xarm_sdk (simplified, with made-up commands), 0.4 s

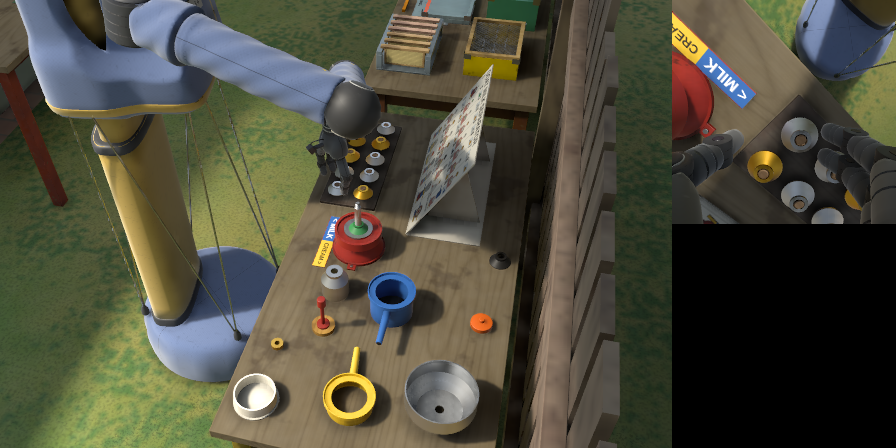R 494 -76 89, 0 -1 -100, -52 85 -1, 85, tips 0 -57 177, 15 51 178, -15 50 178. Base. Camera 699 -1681 1507, -9 70 -71, 100 9 -4
arm.set_servo_cartesian([493.8, -76.4, 89.1, -179.7, -0.2, -148.4])
arm.set_gripper_position(472)
arm.move_thumb(0.0, -56.7, 176.8)
arm.move_index(15.2, 50.6, 178.0)
arm.move_middle(-15.2, 50.3, 177.9)
base.move(0.0, 0.0, 0.0)

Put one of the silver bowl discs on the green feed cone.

arm.set_servo_cartesian([495.4, -47.8, 63.4, -179.7, 0.0, -142.6])
arm.set_gripper_position(436)
arm.move_thumb(0.0, -52.4, 176.8)
arm.move_index(15.2, 51.6, 178.0)
arm.move_middle(-15.2, 51.4, 177.9)
base.move(-0.2, 0.2, 0.0)
